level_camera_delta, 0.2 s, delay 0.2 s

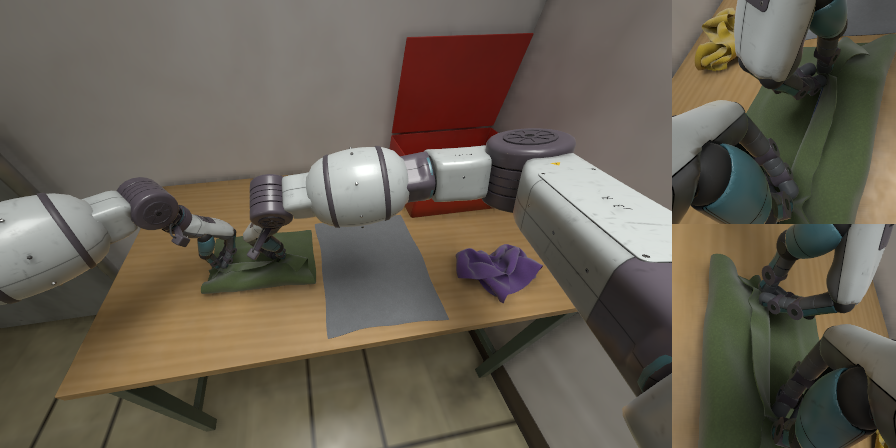R -157 565 447, 34 94 11, -84 24 49, 0, tips 21 52 151, 30 70 154, 6 68 153. L -316 572 421, -15 97 -19, -56 -24 -79, 0, tips 19 -55 151, 30 -66 154, 6 -68 153. Base. Head -12 45. Camera 1421, 0 71 71, 100 0 0

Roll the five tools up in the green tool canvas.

R500498503500500500516t500488501i500506500m499508501 L500497502500500500513t502514502i500492501m500493502 B500500500
